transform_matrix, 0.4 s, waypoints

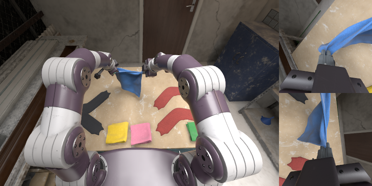R 589 -31 1082, 54 33 -78, 81 6 59, 3. L 612 166 1076, 59 1 -81, -66 -57 -49, 4. Base. Head 0 52. Camera 18 0 1596, 62 0 -79, 0 -100 0
right matrix: -0.237 0.809 0.538 0.589 0.942 0.056 0.331 -0.031 0.237 0.586 -0.775 1.082; gripper: 0.003
left matrix: 0.461 -0.662 0.591 0.612 -0.824 -0.567 0.008 0.166 0.329 -0.491 -0.807 1.076; gripper: 0.004
base: 0.000 0.000 0.000
head: -0.001 0.906

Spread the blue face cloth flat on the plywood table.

right matrix: -0.254 0.760 0.598 0.621 0.955 0.097 0.281 -0.031 0.155 0.643 -0.750 1.096; gripper: 0.000
left matrix: 0.506 -0.582 0.636 0.625 -0.763 -0.646 0.015 0.169 0.402 -0.493 -0.771 1.095; gripper: 0.002
